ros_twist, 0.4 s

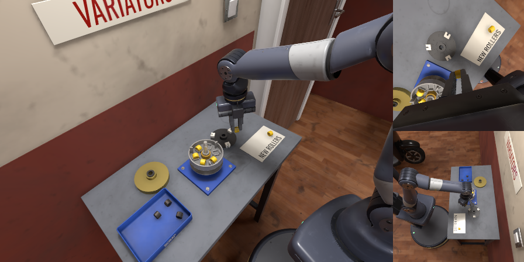R 487 113 138, -4 -9 -99, -47 -88 10, 14. Camera 108 459 631, 63 -32 -71, -51 -86 -6

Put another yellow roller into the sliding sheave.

twist: {linear: {x: 0.038, y: 0.212, z: 0.021}, angular: {x: -0.12, y: 0.08, z: -0.66}}
gripper: {position: 0.000}
